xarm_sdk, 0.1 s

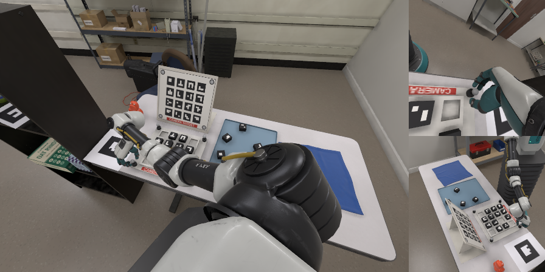R 557 -140 52, 0 -8 -100, 9 99 -8, 27, tips 14 26 124, 24 68 125, 6 68 125, -10 41 60, -22 40 55. Base. Head -50 51. Camera 44 -62 732, 40 -48 -78, -77 -64 0
arm.set_servo_cartesian([556.8, -140.4, 52.0, -175.6, 0.4, 174.9])
arm.set_gripper_position(238)
arm.move_thumb(14.2, 26.3, 124.2)
arm.move_index(23.9, 68.4, 125.3)
arm.move_middle(5.8, 68.0, 124.9)
arm.move_ring(-10.1, 40.5, 60.3)
arm.move_little(-21.5, 39.8, 54.6)
base.move(0.0, 0.0, 0.0)
head.move(-50.1, 51.1)

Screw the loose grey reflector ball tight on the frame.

arm.set_servo_cartesian([557.3, -138.1, 52.5, -164.9, 0.3, 198.6])
arm.set_gripper_position(245)
arm.move_thumb(15.2, 25.4, 124.2)
arm.move_index(23.8, 68.8, 125.3)
arm.move_middle(5.8, 68.4, 124.9)
arm.move_ring(-10.2, 40.6, 61.6)
arm.move_little(-21.5, 39.8, 56.6)
